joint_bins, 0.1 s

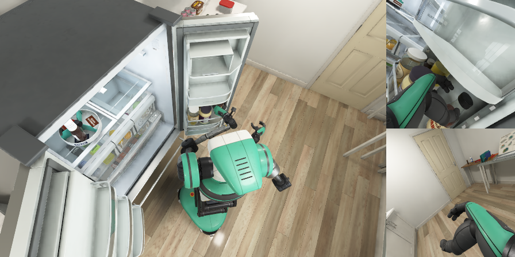R joints -33 36 5 130 -33 -62 150, 409 -410 230, 91 0 -42, 0 -100 0, 54, tips 15 12 124, 24 81 125, 7 82 125, -10 40 66, -21 39 60. L joints 49 -6 -65 95 -37 -102 146, 523 -102 426, 90 -34 -27, -35 -94 0, 46, tips 15 -18 124, 24 -79 125, 7 -79 125, -10 -40 65, -21 -39 60. Torso joints 398. Base. Camera -319 283 1615, 47 -11 -87, -16 -99 4

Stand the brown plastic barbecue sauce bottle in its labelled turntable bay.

128 128 128 128 128 128 128 144 128 128 128 128 128 128 128 128 128 128 128 128 128 128 128 137 125 124 113 137 131 136 126 128 133 128 128 126 128 128 127 128 128 128 129 128 128 128 128 128 128 128
